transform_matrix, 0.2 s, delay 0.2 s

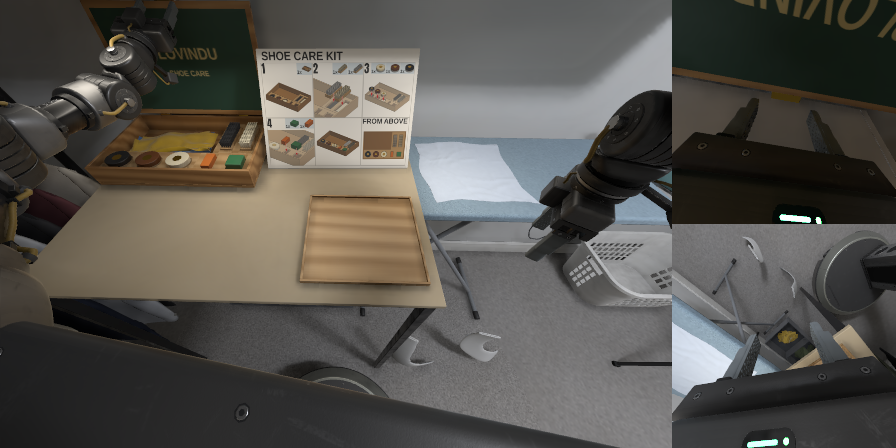R 431 -300 1021, 0 0 -100, -91 41 0, 70. L 815 581 1235, 94 13 32, -16 99 4, 68. Base. Head 10 52. Camera 125 13 1377, 61 11 -79, 18 -98 0
right matrix: -0.406 -0.914 0.002 0.431 -0.914 0.406 0.000 -0.300 -0.001 -0.002 -1.000 1.021; gripper: 0.070
left matrix: 0.310 -0.155 0.938 0.815 0.090 0.987 0.133 0.581 -0.946 0.043 0.320 1.235; gripper: 0.068
base: 0.000 0.000 0.000
head: 0.176 0.907

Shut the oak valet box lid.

right matrix: -0.406 -0.914 0.002 0.430 -0.914 0.406 0.001 -0.300 -0.001 -0.001 -1.000 1.021
left matrix: 0.339 -0.146 0.929 0.822 0.052 0.989 0.137 0.584 -0.939 0.002 0.343 1.239; gripper: 0.070
